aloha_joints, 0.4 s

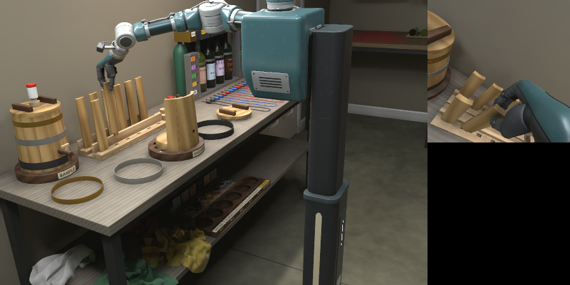R joints 95 16 -107 54 74 -54 54, 773 -71 259, 1 1 -100, 99 -10 1, 7, tips 15 34 124, 24 56 125, 7 56 125, -9 40 59, -21 40 54. Torso joints 841. Base. Camera -405 1152 676, 47 -80 -37, -87 -49 -4
[1.660, 0.283, -1.873, 0.936, 1.286, -0.940, 0.938, 0.07, 0.015, 0.034, 0.124, 0.024, 0.056, 0.125, 0.007, 0.056, 0.125, -0.009, 0.040, 0.059, -0.021, 0.040, 0.054, 0.841, 0.000, 0.000, 0.000]

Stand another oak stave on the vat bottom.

[1.763, 0.318, -1.958, 1.242, 1.188, -1.291, 1.614, 0.00, 0.016, 0.049, 0.119, 0.022, 0.048, 0.123, 0.006, 0.047, 0.122, -0.010, 0.041, 0.057, -0.021, 0.041, 0.051, 0.841, 0.000, 0.000, 0.000]
